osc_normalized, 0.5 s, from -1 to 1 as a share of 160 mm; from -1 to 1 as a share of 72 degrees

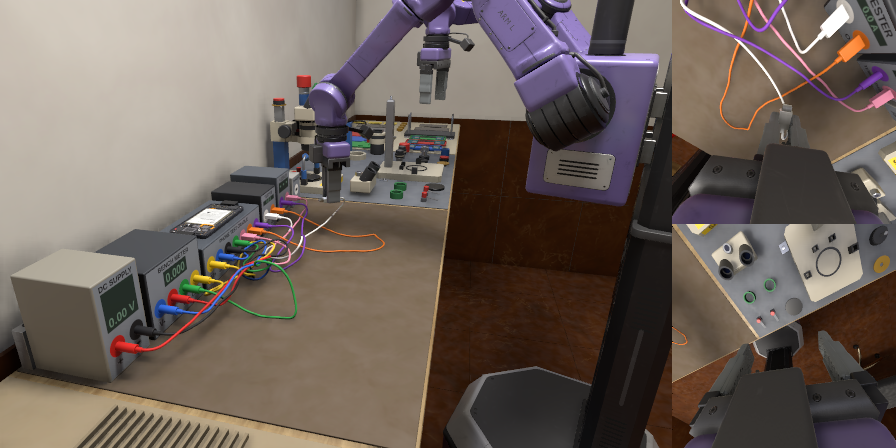R 447 -142 260, 0 0 -100, 0 -100 0, 94. L 507 261 87, 0 2 -100, 80 -60 -1, 16. Base. Camera -35 1086 412, 50 -78 -37, -84 -54 0

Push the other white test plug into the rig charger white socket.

[0.000, 0.000, 0.000, 0.000, 0.000, 0.000, -0.99, 0.248, -0.315, -0.133, 0.000, -0.003, -0.336, 0.99, 0.000, 0.000, 0.000]
